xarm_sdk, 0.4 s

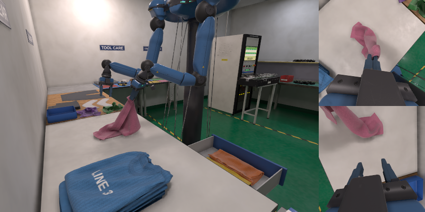R 493 -308 1012, 22 22 -95, 97 -11 20, 55. L 420 -42 1032, 25 -43 -87, -89 -46 -2, 4. Base. Camera 898 840 1278, -59 -75 -29, -78 62 -1
right.set_servo_cartesian([492.8, -307.9, 1012.4, 168.0, -13.7, 86.3])
right.set_gripper_position(501)
left.set_servo_cartesian([420.1, -42.1, 1031.6, -178.5, -29.9, -63.6])
left.set_gripper_position(38)
base.move(0.0, 0.0, 0.0)

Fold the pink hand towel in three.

left.set_servo_cartesian([420.0, -42.2, 1031.6, -178.5, -29.9, -63.4])
left.set_gripper_position(0)
